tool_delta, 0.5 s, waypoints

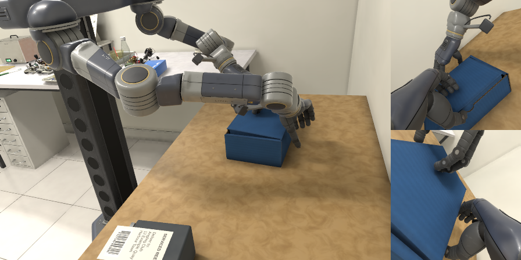R 233 429 732, 32 94 6, 30 -16 94, 65, tips 15 6 124, 21 86 125, 4 87 125, -12 87 122, -28 89 109. L 107 384 831, 4 98 -22, -76 17 62, 48, tips 15 -16 124, 21 -78 125, 4 -79 127, -13 -79 122, -27 -81 109. Base. Camera 1246, -6 46 88, 99 12 0

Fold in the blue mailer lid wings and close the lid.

R500499500500500501501t500500500i501500500m500500500r500500500l500500500 L507500520461509492498t500500500i500500500m500507500r500500500l500500500 B500500500
